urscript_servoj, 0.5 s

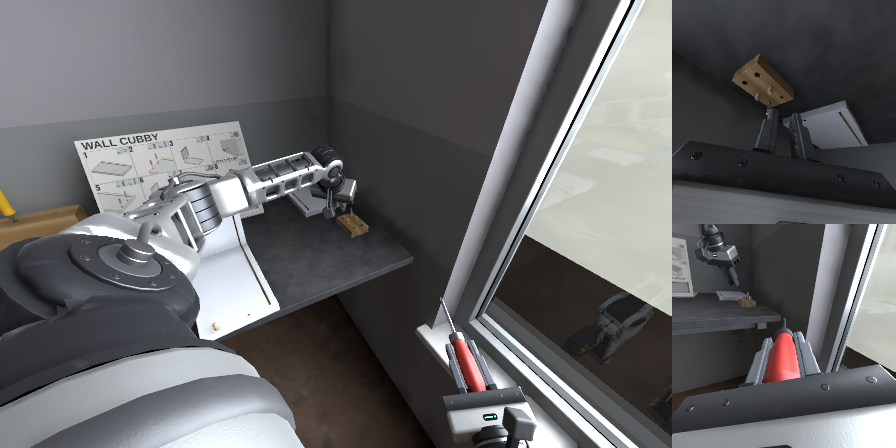R joints 20 17 -67 89 80 16 109, 434 112 839, 65 76 3, 72 -63 30, 27. L joints 44 65 -41 75 51 -64 36, 539 556 891, 45 29 -84, -51 86 3, 17. Torso joints 408. Base. Head 49 36. Camera 98 66 1298, 54 61 -58, 75 -66 0
servoj([0.3566, 0.2973, -1.1767, 1.5477, 1.3896, 0.2807, 1.9057]) # right
rq_move(193) # right
servoj([0.7626, 1.1264, -0.7129, 1.3003, 0.8947, -1.1225, 0.6291]) # left
rq_move(216) # left
set_torso([0.408])
set_base([0.000, 0.000, 0.0000])
set_head([0.8489, 0.6201])

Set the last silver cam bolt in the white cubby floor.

servoj([0.3583, 0.2980, -1.1790, 1.5472, 1.3872, 0.2828, 1.9101]) # right
rq_move(216) # right
servoj([0.8625, 0.9401, -0.7243, 1.0723, 0.6540, -0.9839, 0.7215]) # left
set_base([0.000, 0.000, -0.0001])
